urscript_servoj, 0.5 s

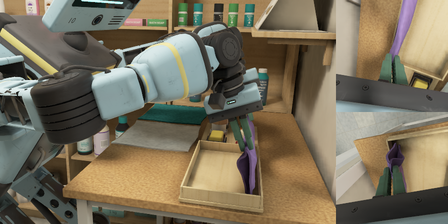R joints 134 38 -83 88 -96 87 -40, 642 -200 137, 34 7 -94, -94 0 -35, 6. L joints 140 10 -91 72 -92 81 -29, 648 3 140, 35 -9 -93, -94 1 -35, 4. Torso joints 275. Base. Camera 620 -892 397, -20 94 -27, 98 22 2
servoj([2.3452, 0.6560, -1.4430, 1.5434, -1.6792, 1.5219, -0.6959]) # right
rq_move(242) # right
servoj([2.4467, 0.1730, -1.5934, 1.2544, -1.6082, 1.4196, -0.4989]) # left
rq_move(245) # left
set_torso([0.275])
set_base([0.000, 0.000, 0.0000])

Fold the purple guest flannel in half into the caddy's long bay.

servoj([2.3095, 0.7261, -1.4552, 1.7056, -1.7549, 1.4657, -0.6004]) # right
rq_move(238) # right
servoj([2.4319, 0.2319, -1.6220, 1.4326, -1.6887, 1.3644, -0.3694]) # left
rq_move(251) # left
